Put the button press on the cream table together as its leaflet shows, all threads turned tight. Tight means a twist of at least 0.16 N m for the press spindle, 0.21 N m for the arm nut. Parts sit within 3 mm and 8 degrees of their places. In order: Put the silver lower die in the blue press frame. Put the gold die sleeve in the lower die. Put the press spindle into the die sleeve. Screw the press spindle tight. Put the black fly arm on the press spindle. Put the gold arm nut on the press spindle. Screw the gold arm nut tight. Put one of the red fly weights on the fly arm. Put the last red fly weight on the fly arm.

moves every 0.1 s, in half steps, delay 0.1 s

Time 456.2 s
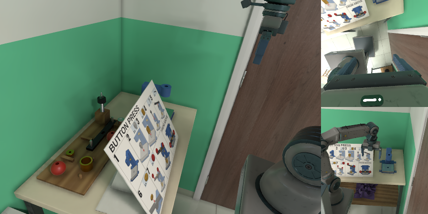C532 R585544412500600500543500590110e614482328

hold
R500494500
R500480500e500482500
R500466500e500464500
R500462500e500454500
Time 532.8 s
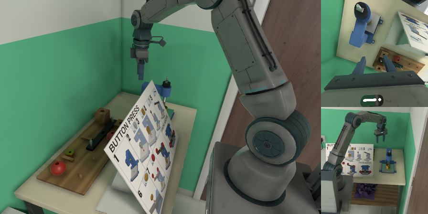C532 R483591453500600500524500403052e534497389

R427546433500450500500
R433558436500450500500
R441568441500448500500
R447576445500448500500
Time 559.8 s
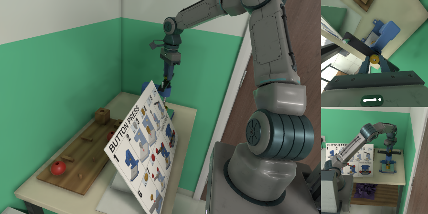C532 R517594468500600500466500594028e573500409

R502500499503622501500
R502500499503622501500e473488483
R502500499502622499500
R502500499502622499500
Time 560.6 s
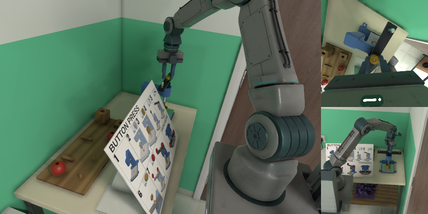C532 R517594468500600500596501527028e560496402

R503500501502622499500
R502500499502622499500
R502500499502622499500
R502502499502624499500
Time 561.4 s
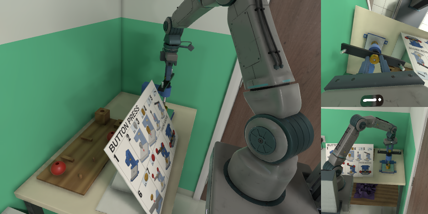C532 R517594468500600500510500401028e549495396

R502502499502622499500
R502502499502614499500
R502502499502574499500
R502502499502530499500
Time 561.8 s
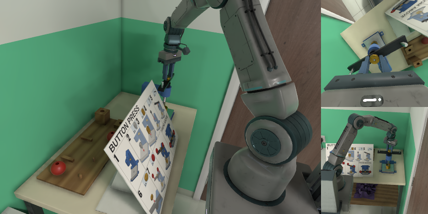C532 R517594468500600499432499427028e542496393

hold
hold
R502502499500500500510
hold
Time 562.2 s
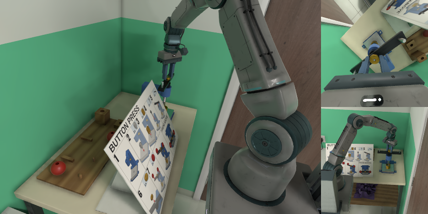C532 R517594468500600500423500437028e541496393

R502500499
hold
R500500500502490499500
R500500500499450498500
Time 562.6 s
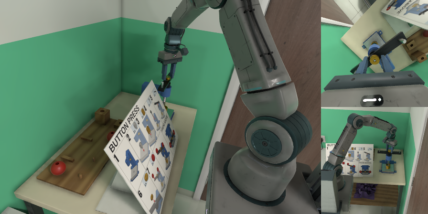C532 R517594468500600500423500437038e541496393

R500500500499408498500e527496512
R500498500500384500500
R500498500500378500500
R500498500498376501500
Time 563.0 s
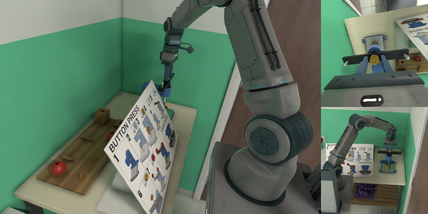C532 R517594468500600500466500406038e545495394

R498500501497378499500
R501500502499378498500
R500500500500378500500e534500516
R499500498498378501500
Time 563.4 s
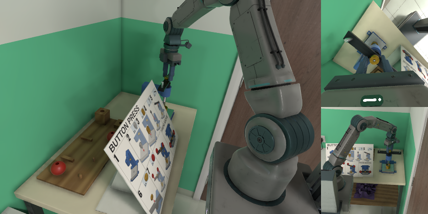C532 R517594468500600500551500414038e551495397

R502500499497378499500
R500500500499378498500
R498500501500378500500
R500500500498378501500e535506518
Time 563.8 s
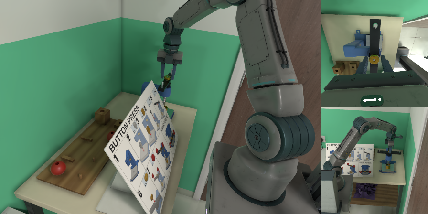C532 R517594468500600500600500494038e557495400

R502500499497376499500
R500500500499376498500
R500500500499378498500
R500500500499378498500e533510519
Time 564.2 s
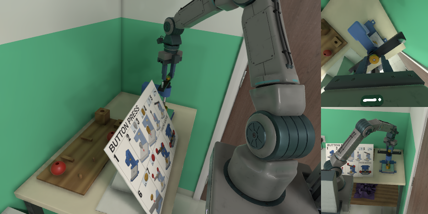C532 R517594468500600500568500573038e563496403

R500500500497378499500
R500500500497378499500
R500500500498378501500
R500500500500378500500
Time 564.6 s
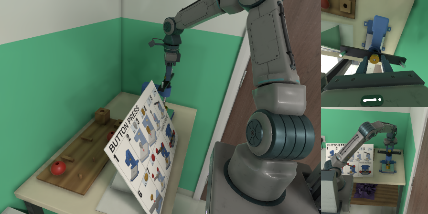C532 R517594468500600500499500600038e570499407

R502500499499378498500e534518520
R500500500499378498500
R498500501498386501500
R500500500498426501500
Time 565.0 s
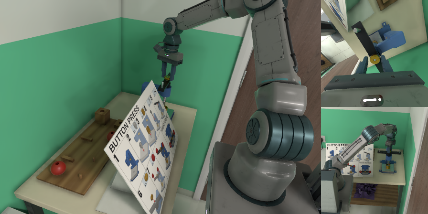C532 R517594468500600500416500555038e576502411

R500500500500470500500
hold
hold
R500500500500502500462
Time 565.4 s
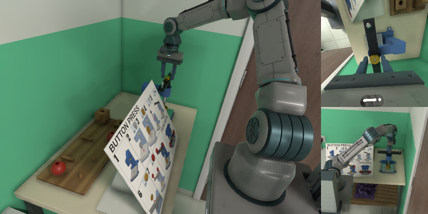C532 R517594468500600500406500534038e578504413

hold
hold
hold
R502500499500508500500
R502500499500548500500
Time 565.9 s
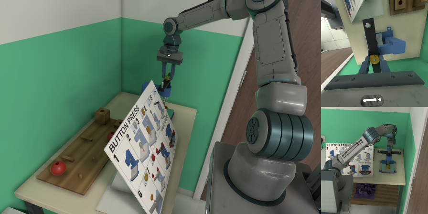C532 R517594468500600500406500535028e578504413

R502500499500592500500
R502500499500618500500e473482483
R502500499503624501500
R500500500503624501500
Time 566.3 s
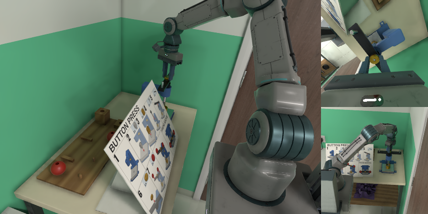C532 R517594468500600500429500571028e574501410

R500500500502622499500
R500500500502622499500e472488481
R500500500503622501500
R500500500503622501500
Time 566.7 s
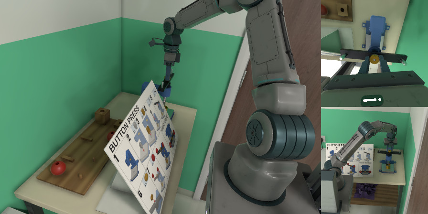C532 R517594468500600499520500598028e568498406

R500500500503622501500
R501500502502622499500
R503500501502624499500
R503500501502624499500e474494485
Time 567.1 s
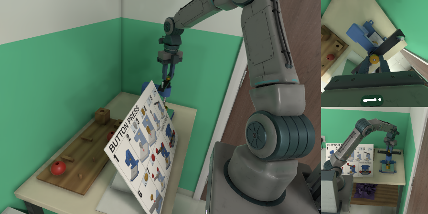C532 R517594468500600499588501548028e562496403

R503500501502622499500
R503500501502622499500
R503500501502622499500
R503500501502622499500
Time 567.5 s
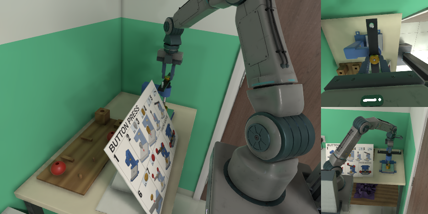C532 R517594468499600499593500463028e556495400

R503500501502622499500e474500487
R503500501502624499500
R503500501502624499500
R502500499502622499500
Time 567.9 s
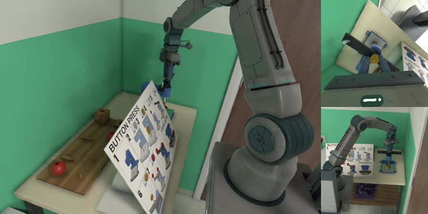C532 R517594468499600499532500405028e550495397

R504500498502622499500
R504500498502622499500e473502488
R504500498502614499500
R504500498502574499500
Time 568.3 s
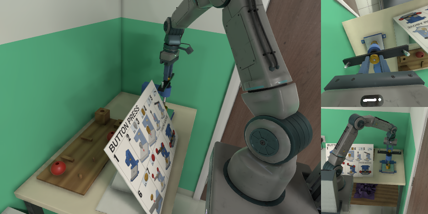C532 R517595468499600500448499415028e544496394

R504500498501530497500
hold
hold
R504500498499500498510
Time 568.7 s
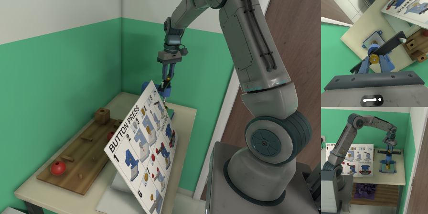C532 R517595468499600500423500437028e541496393

hold
hold
hold
R497502499500490500500
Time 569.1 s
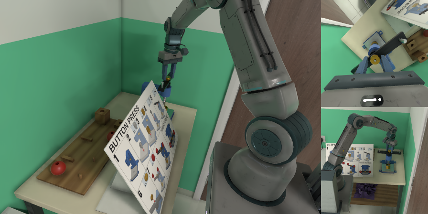C532 R517595468500600500422500437038e541496393

R500500500500450500500
R500500500500406500500
R500500500500382500500
R500500500500378500500e534496516
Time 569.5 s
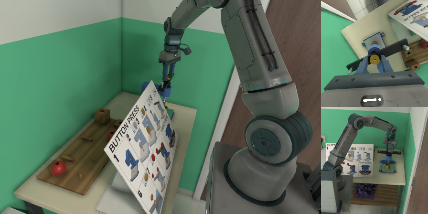C532 R517595468500600500447500415038e543495394

R500498500499378498500
R503498501499378498500
R500500500498378501500
R500500500498378501500
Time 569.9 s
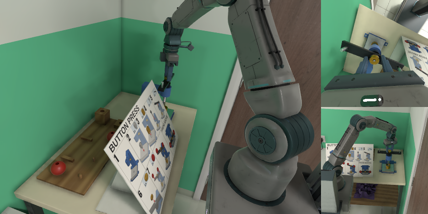C532 R517595468501600500531500405038e550495396

R500500500497378499500e534502516
R500500500499378498500
R500500500500378500500
R500500500498378501500
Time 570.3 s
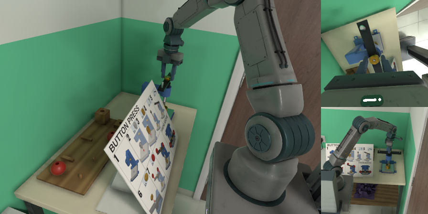C532 R517595468500600500593500463038e556495400

R500500500497378499500
R500500500499378498500e532508517
R500500500499376498500
R500500500499376498500
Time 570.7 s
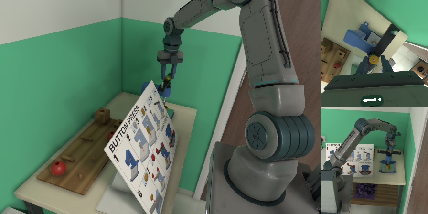C532 R517594468500600500588500547038e562496403

R500500500498378501500
R500500500497378499500
R502500499497378499500e534512520
R500500500500378500500
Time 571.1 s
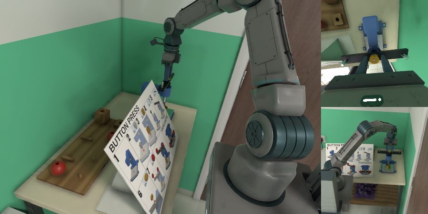C532 R517594468500600500520500598038e568498406

R500500500500378500500
R499500498499378498500e532520521
R497500499497378499500
R501500502497386499500
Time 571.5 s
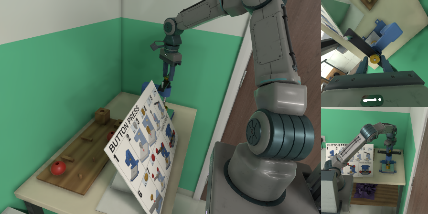C532 R517594468500600500438500579038e574501410

R501500502500426500500
hold
R499500498500496500500
hold
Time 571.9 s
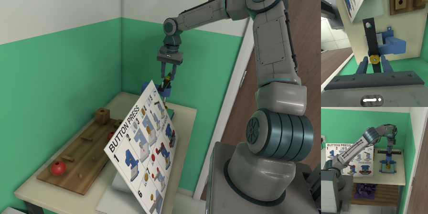C532 R517594468500600500406500535038e578504413

R500500500500500500462
hold
hold
hold
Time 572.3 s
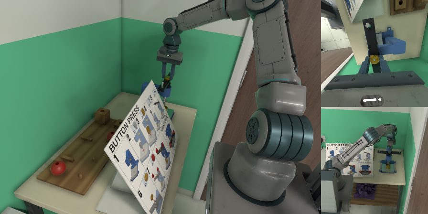C532 R517594468500600500406500535028e578504413

R502500499500508500500
R502500499500548500500
R502500499500594500500
R502500499501618502500
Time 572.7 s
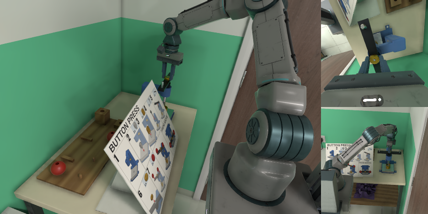C532 R517594468500600500416500554028e577503412

R499500498503624501500e472482481
R499500498502624499500
R500500500502624499500
R500500500503622501500
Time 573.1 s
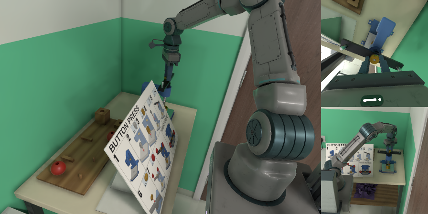C532 R517594468500600500477500597028e571500408

R500500500503622501500
R500500500503622501500
R500500500502622499500e473492483
R500500500502622499500
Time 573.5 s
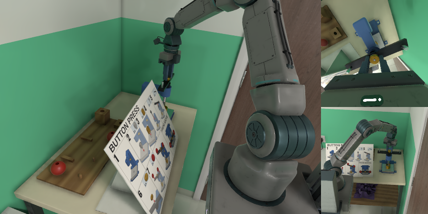C532 R517594468500600499568501573028e565497404

R501500502502622499500
R501500502502622499500
R503500501502622499500
R503500501504622498500
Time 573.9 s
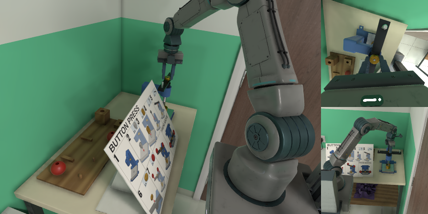C532 R517595468499600499600500496028e559496401

R503500501504624498500e474496485
R502500499502624499500
R502500499500622500500
R502500499502622499500
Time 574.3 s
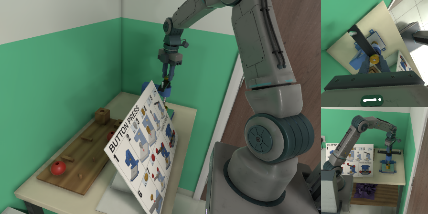C532 R517595468500600500560500420028e553495398

R502500499502622499500
R502500499502622499500
R502500499503622501500e475500488
R502500499503624501500
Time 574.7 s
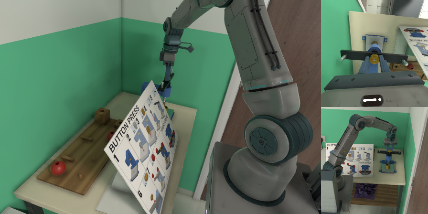C532 R517595468500600499478499402028e546495395

R502500499502616499500
R502500499502574499500
hold
R502500499499504498500
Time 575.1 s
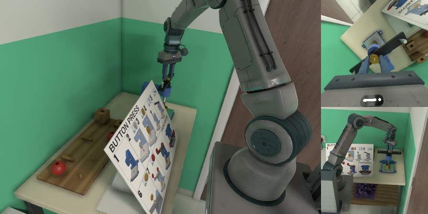C532 R517595468499600500423500436028e541496393

R502500499499500498500
hold
R502500499500500500510
hold
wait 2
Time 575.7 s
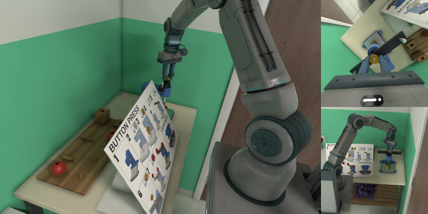C532 R517595468499600500423500437028e541496393

hold
hold
R499500498500492500500
R499500498500452500500
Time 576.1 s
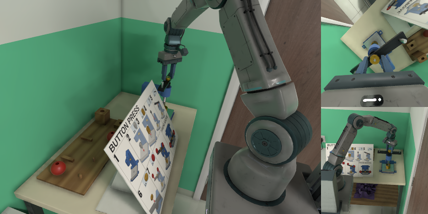C532 R517595468500600500423500436038e541496393

R500500500499408498500
R503500501499384498500
R501500502500380500500e535496515
R500498500500380500500
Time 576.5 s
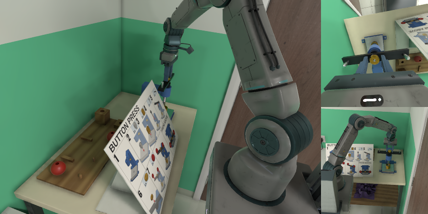C532 R517595468500600500476500403038e544495394

R500498500500380500500
R500500500497380499500
R500500500497380499500
R500500500498380501500e532500517
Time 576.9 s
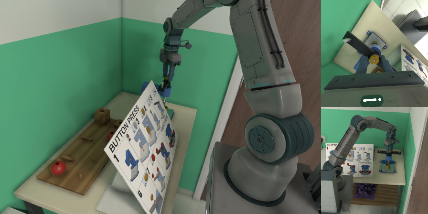C532 R517595468500600500549500413038e551495397

R500498500500380500500
R500500500500380500500
R500500500499380498500
R500500500497380499500e532508517
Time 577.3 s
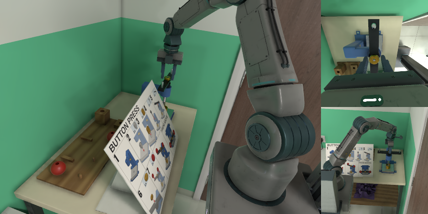C532 R517595468500600500598500480038e557495400

R500500500497380499500
R500500500499380498500
R499500498500380500500
R499500498500380500500e533510519
